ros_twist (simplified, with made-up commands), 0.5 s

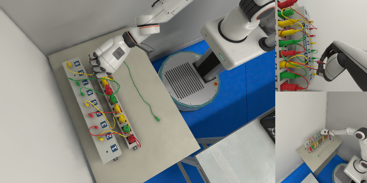R 830 -78 243, 54 -43 -72, 75 64 18, 0, tips 25 52 154, 26 79 157, 9 64 89, -14 62 79, -31 60 72. Base. Camera 849 273 891, -20 -25 -95, -89 45 7

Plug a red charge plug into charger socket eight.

twist: {linear: {x: 0.199, y: -0.100, z: -0.075}, angular: {x: -0.51, y: -0.16, z: 0.06}}
gripper: {position: 0.001}
thumb: {thumb_x: 0.000, thumb_y: 0.000, thumb_z: 0.000}
index: {index_x: 0.000, index_y: 0.000, index_z: 0.000}
middle: {middle_x: 0.000, middle_y: 0.000, middle_z: 0.000}
ring: {ring_x: 0.000, ring_y: 0.000, ring_z: 0.000}
little: {little_x: 0.000, little_y: 0.000, little_z: 0.000}
cmd_vel: {linear: {x: 0.000, y: 0.000}, angular: {z: 0.000}}
